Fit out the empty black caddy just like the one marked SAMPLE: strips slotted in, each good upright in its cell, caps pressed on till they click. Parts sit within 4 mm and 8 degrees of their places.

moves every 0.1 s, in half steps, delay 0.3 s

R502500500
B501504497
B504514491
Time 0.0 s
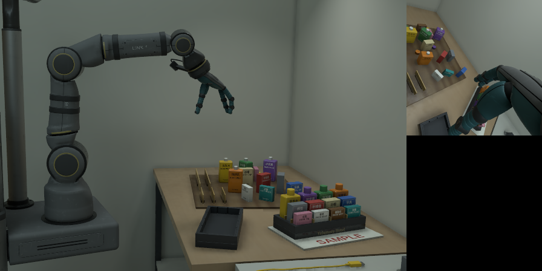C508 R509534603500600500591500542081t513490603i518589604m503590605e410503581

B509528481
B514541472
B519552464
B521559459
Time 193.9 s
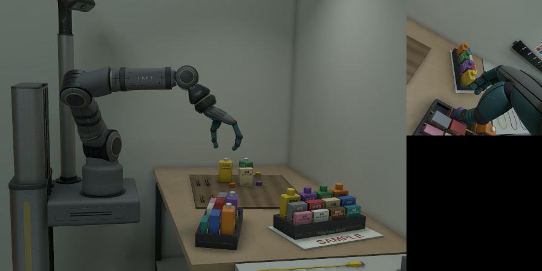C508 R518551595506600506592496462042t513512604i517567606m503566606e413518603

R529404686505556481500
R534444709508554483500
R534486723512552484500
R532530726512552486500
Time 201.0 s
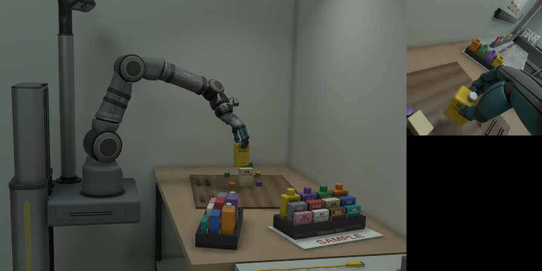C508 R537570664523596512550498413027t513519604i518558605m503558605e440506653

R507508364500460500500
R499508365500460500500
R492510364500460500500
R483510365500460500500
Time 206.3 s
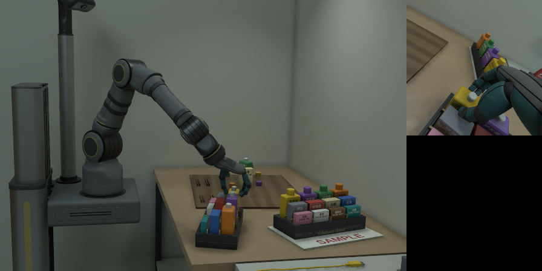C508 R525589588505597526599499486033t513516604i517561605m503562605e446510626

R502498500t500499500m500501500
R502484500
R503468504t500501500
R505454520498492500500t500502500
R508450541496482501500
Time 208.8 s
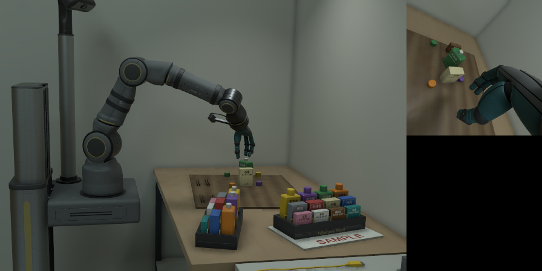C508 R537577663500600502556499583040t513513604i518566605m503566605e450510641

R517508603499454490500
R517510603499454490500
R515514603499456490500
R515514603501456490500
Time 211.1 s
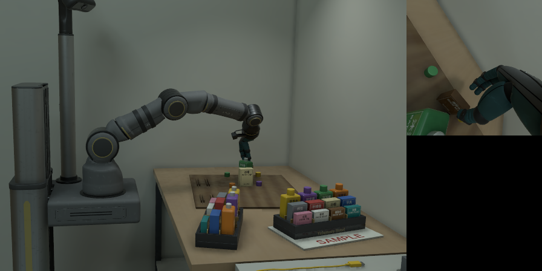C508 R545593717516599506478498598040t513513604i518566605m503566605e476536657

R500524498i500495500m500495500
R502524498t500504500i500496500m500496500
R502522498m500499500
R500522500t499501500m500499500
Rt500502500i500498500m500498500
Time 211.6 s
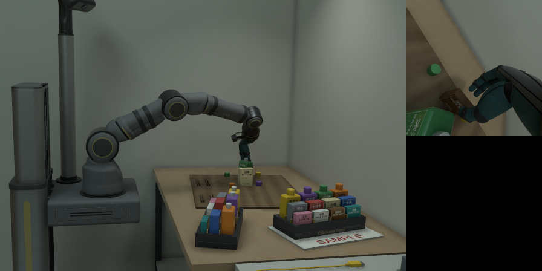C508 R546597717517598505477499597030t513518604i518560605m503560605e477537658

Rt500501500i500499500m500499500
R500500498
Ri500501500
hold
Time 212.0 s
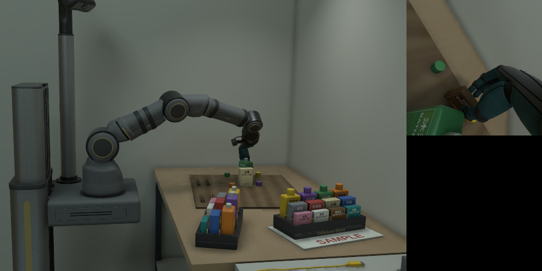C508 R546599717517598505477499597027t513519604i517559605m503559605e477537658

Rt500502500i500497500m500497500
Rt500505500i500495500m500495500
Ri500495500m500495500
Rt500505500i500494500m500494500
Rt500504500i500495500m500494500
Rt500504500i500494500m500494500
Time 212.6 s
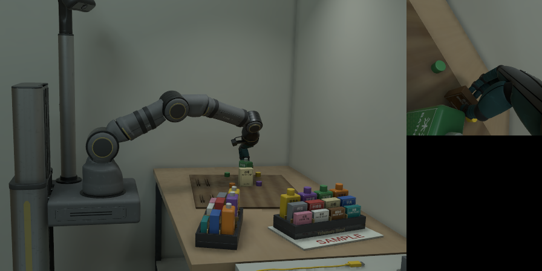C508 R546600717517598505477499597019t513523604i517555605m503555606e477537658

Rt500501500i500498500m500499500
Rt500505499i500497499m500499499
Rt500510497i500495498m500498498
hold
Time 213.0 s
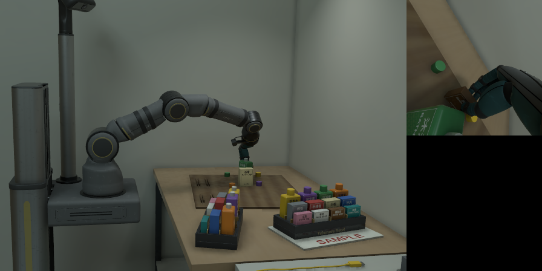C508 R546599717517598505477499597013t513525605i518551606m503550606e477537657

R500498498t501510497i500494498m500496498
R500482498
R500464498
R502438500i499493498
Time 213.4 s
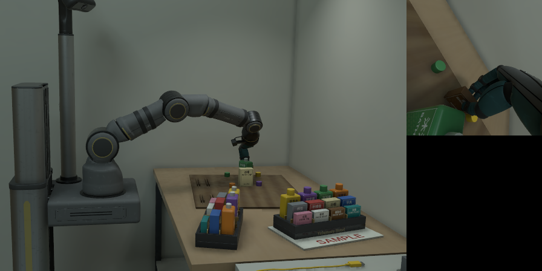C508 R546600717517598505477499597012t513526604i518550606m503551605e477537657

R500420500
R500400498
R499388492500504500500
R499392462500516500500
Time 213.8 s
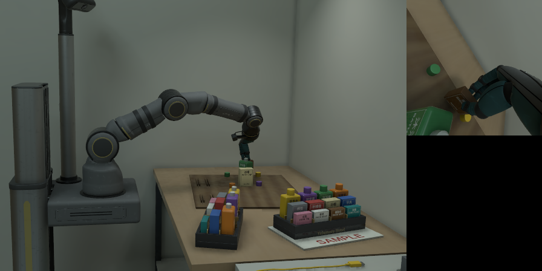C508 R546593717517598505477499597012t513526604i518550606m503550605e477536658

R497410426500530500500
R495434392502540502500
R493454378502544502500
R492470372500546500500
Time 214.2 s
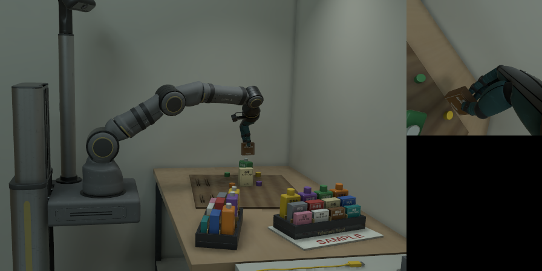C508 R546574712518598503484499599012t513526604i517550606m503550605e472529656

R491478368498548500500
R489484366498548500500
R485486365500548500500
R482490363500548500500
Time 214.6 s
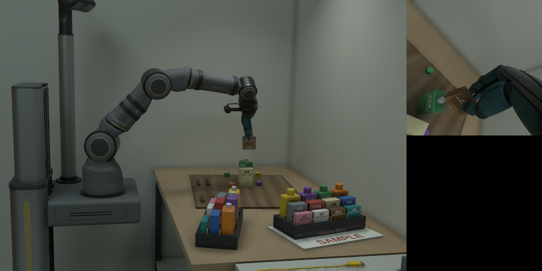C508 R544567691518598499511499599012t513526604i517550606m503550605e460516646

R480490363500546500500
R478494364498546502500
R477496366500544502500
R473498367498546500500
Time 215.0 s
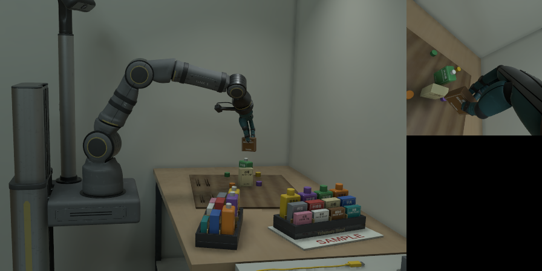C508 R542565671517598495536498593012t513526604i517550606m503550605e451510642

R470498365500544500500
R466500365498544500500
R467502367500544502500
R463504370498544502500
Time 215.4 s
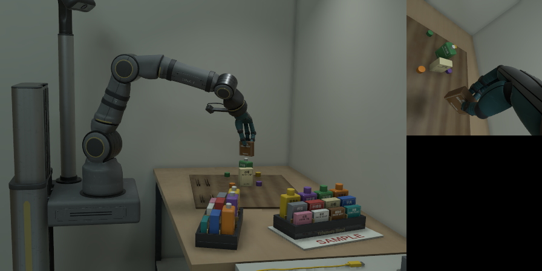C508 R538565647515598491559498580012t513526604i517550606m503550605e442506640

R461506370500546500500
R459508369498546500500
R455510369500546500500
R453510371498546500500
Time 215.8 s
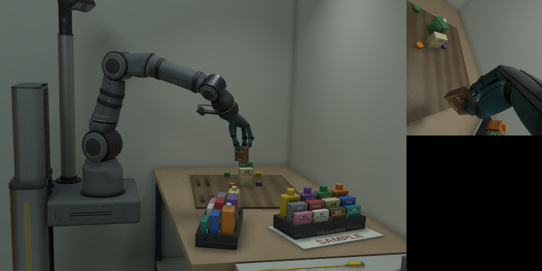C508 R531565622511598487580499560012t513526604i517550606m503550605e435504638

R451514374500546500500
R450516376498546500500
R448522376500546502500
R448528380498548502500t500509498m501497500
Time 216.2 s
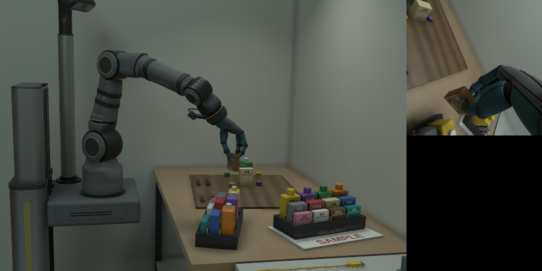C508 R524567602508598484592499539012t513526604i517550606m503550605e433504638

R449534384500548502500
R450542394498544500500
R454548406498540500500
R466556430498530500500
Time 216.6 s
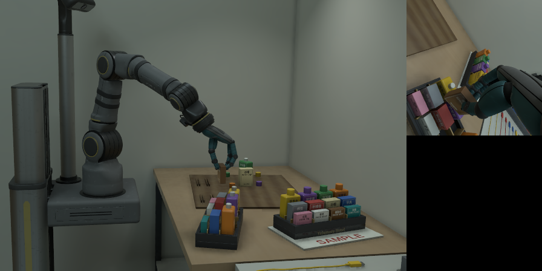C508 R513571579502599483600499508012t513526605i517550606m504550606e433505634

R477556453500522500500
R489540477
R495520491
hold
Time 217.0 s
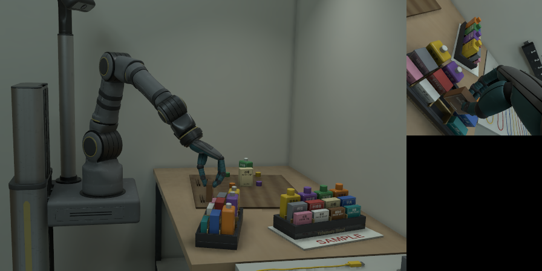C508 R507579566499598483599499489012t513526605i517550606m504550606e435505631

hold
hold
hold
hold
R504500501
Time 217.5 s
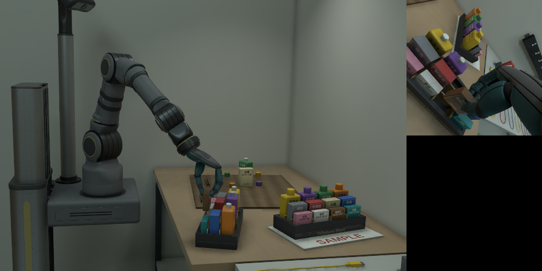C508 R506583564499598483599499486012t513526605i517550606m504550606e436506630

hold
hold
R502500502
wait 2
R502506502496502501500
R502512502492502501500
R502520502t502509497m500496498
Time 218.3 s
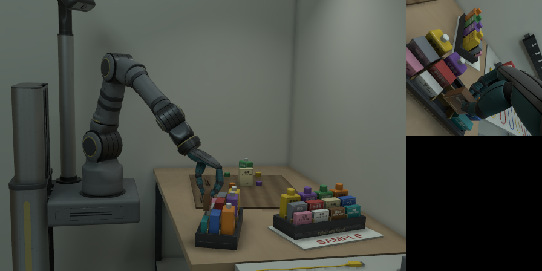C508 R506583564499598483599499486012t513526605i517550606m504550606e436506630

R500522500
R500526498
R500528500
R502528500
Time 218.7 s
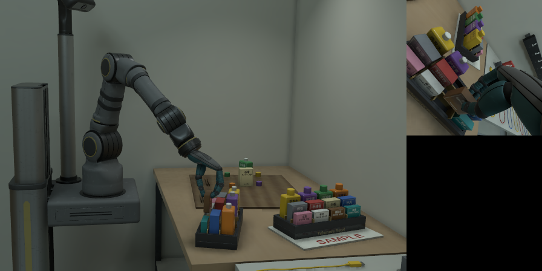C508 R506585564498598480599499486012t513526605i517550606m504550606e436506630

R504526499
R504522499
R502520500
R502514500
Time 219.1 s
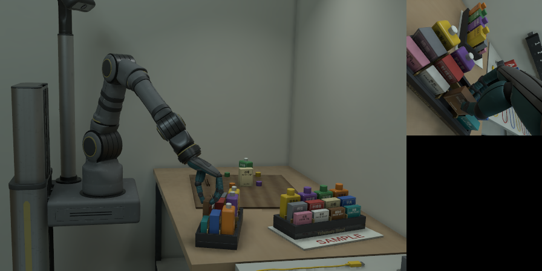C508 R506590564498598479599499485012t514526604i517550606m504550606e438507628

hold
hold
hold
R500508502
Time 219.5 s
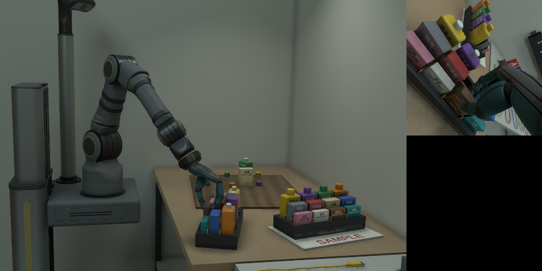C508 R506593564498598479599499485012t514526604i517550606m504550606e439508627

R500516502
R500524502
R502522500
R502516500
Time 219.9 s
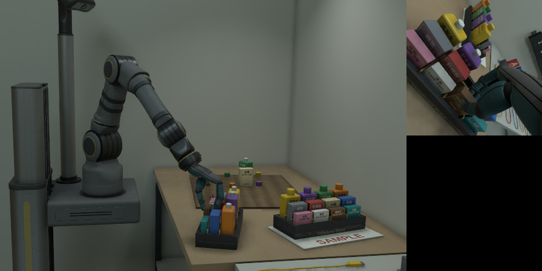C508 R506595564498598479599499486012t514526604i517550606m504550606e439508627

hold
Rt500509498m500497499
hold
hold
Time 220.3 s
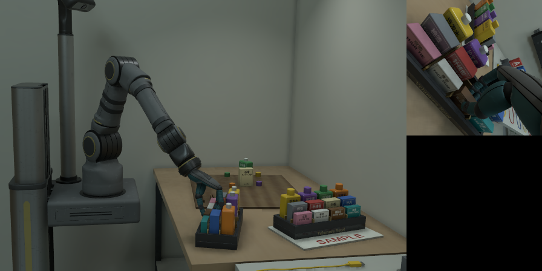C508 R507598564498598479599499485012t514526604i517550606m504550606e440508625

R500500500t500505499i500497499m500498499
Rt501500500i500501500m500499500
Rt501499500m500501500
Rt500498500i500502500m500502500
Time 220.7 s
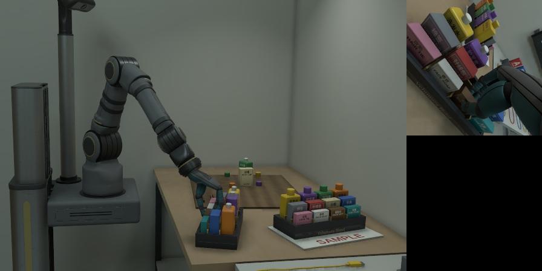C508 R507598564498598479599499485012t513525605i517550606m504550606e440508625

Rt500498500i500502500m500503500
Rt500497500i500503500m500503500
Rt500492500i500509500m500509500
Rt500492500i500510500m500510500
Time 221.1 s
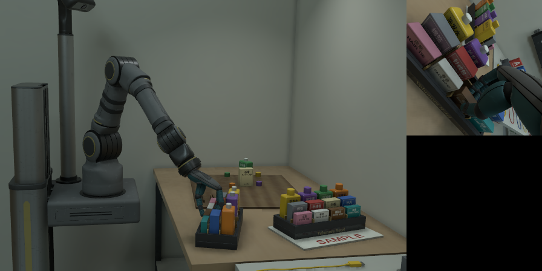C508 R507598564498598479599499485016t513523605i517552606m504552606e440508625

Rt500495500
Rm500504499
hold
hold
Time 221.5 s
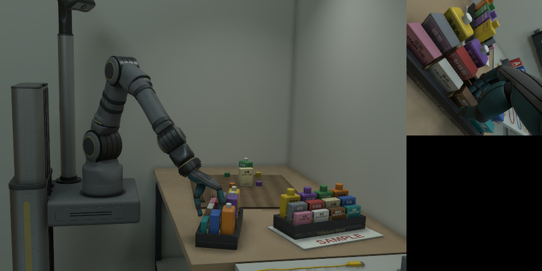C508 R507598564498598479599499485032t513516605i517561606m504561606e440508625

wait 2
R502490500
R502474500
R502452502
R502432502
R512422516502506500500
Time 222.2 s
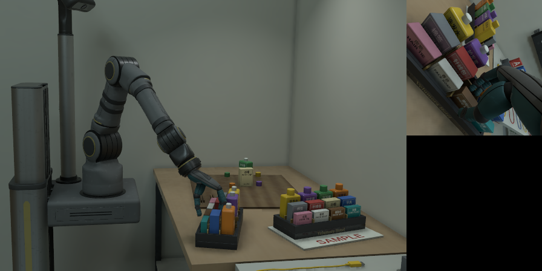C508 R507597564498598479599499485035t513515605i517563606m503563605e440508626

R530420542506516499500
R551430573510528497500
R564446596514534496500
R570462609514538496500
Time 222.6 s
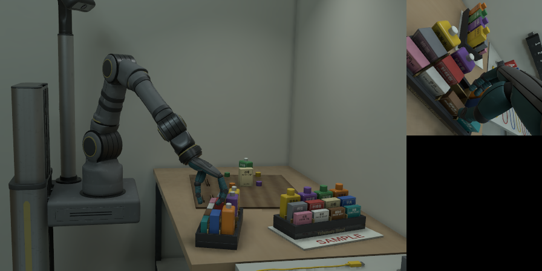C508 R508586565498598480599499484035t513515605i517563606m503563605e436506631

R569474615514538496500
R566480620513538494500
R562484622513536492500
R556488623513536492500
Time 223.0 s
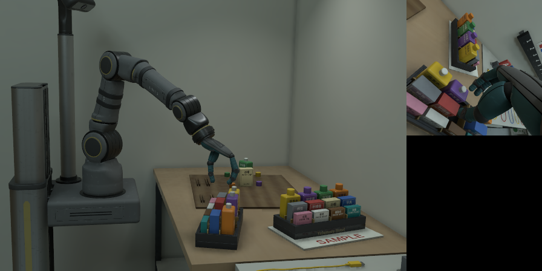C508 R516577579497599486595499468035t513515605i517563606m503563605e434505636

R552492626511534492500
R549494628511534492500
R545496631511534490500
R539498632511536490500
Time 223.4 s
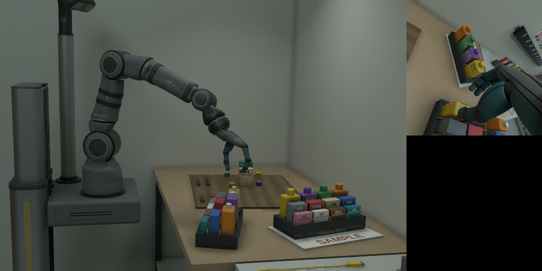C508 R527574600498600494586499449035t513515605i517563606m503563605e434504641

R533500633511536490500
R529502633511536490500
R525504634508536489500
R522508636508536489500
